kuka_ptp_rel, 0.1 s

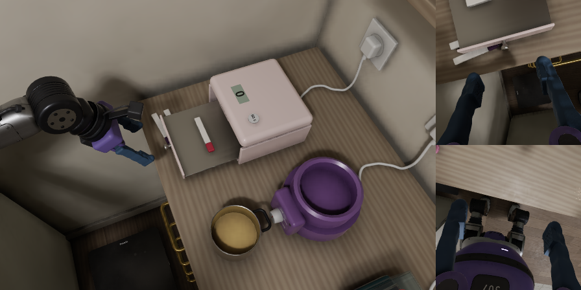R joints 96 9 -83 89 96 -98 81, 444 19 203, 0 0 -100, 0 -100 0, 100. L joints 116 109 -118 96 88 -59 -13, 380 659 76, 48 0 -88, 0 -100 0, 71. Torso joints 171. Camera 393 274 698, 19 45 -87, 93 -38 1

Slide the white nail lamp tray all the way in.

L: PTP_REL {A1 -0.36, A2 -1.77, A3 -2.13, A4 -1.43, A5 0.79, A6 2.53, A7 0.09}
L: GRIP(42.6)
